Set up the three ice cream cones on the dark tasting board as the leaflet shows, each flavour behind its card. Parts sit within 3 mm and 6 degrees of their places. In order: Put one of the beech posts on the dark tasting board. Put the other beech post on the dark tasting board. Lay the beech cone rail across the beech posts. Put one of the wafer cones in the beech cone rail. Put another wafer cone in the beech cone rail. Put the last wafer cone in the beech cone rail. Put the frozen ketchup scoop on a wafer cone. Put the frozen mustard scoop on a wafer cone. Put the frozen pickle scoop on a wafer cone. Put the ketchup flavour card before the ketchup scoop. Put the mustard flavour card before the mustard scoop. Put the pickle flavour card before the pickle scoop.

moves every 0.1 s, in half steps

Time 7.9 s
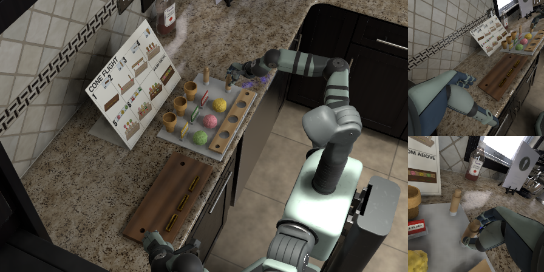C552 R533858601457590493482499598024t513521604i517557606m504557605r490557602e623803561 L481812400529591529570500429080t513510603i518411604m503410605r489410602e526796331

Rt500504500i500494500m500495500r500495500
Rt500499500i500498500m500498500r500495500
Rt500505498i500494498m500498499r500494500
Rt501515495i500491497m500497498
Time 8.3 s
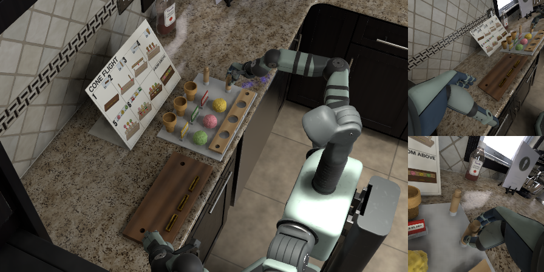C552 R533858601457590493482499598019t513522604i517554605m504554605r490551602e623803561 L481812400529591529570500429080t513510603i518411604m503410605r489410602e526796331

R500496500t502520493i500489496m500496498
R500484500t502518494
R500472498i499488496m500495498r500499500
R499462492
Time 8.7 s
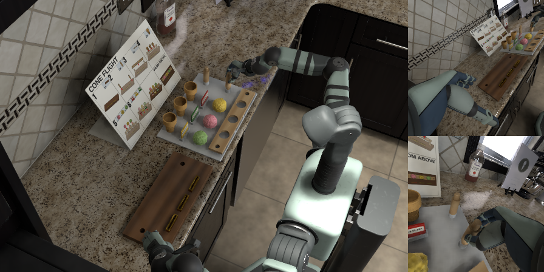C552 R533854601457590493482499598017t513525604i517554605m503554605r490550602e623802561 L481812400530591529570500429080t513510603i518411604m503410605r489410602e526796331

R494458483500498500500
R485450466500496500500
R475446446500494500500
R466444427500492500500
